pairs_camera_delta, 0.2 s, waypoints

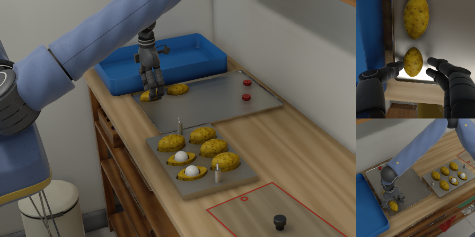R -98 -101 2157, 6 88 48, 40 41 -82, 56, tips 0 -40 177, 15 38 178, -15 38 178. Base. Camera 958, -6 -88 -47

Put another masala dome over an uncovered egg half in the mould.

position x=+3 y=+4 z=-6 rotation rx=+0.0 ry=+0.0 rz=+0.0 thumb thumb_x=+0 thumb_y=+1 thumb_z=+0 index index_x=+0 index_y=+0 index_z=+0 middle middle_x=+0 middle_y=+1 middle_z=+0 | base forward=+0 left=+0 turn_left=+0.0
